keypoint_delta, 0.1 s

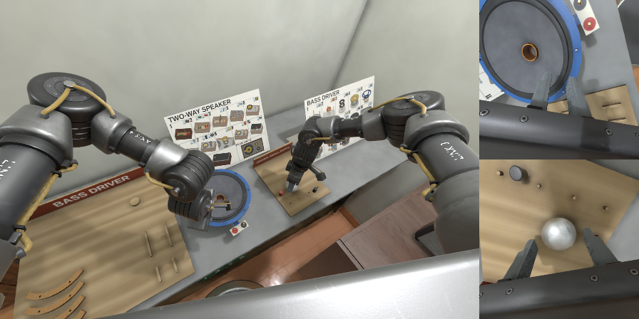R 225 718 435, 0 100 0, -50 0 -87, 70. L -95 602 251, 6 96 27, -19 28 -94, 24. Base. Camera 763, 0 79 61, 100 0 0

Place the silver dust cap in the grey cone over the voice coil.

R500514500500500500500501500 L500500500 B500500500
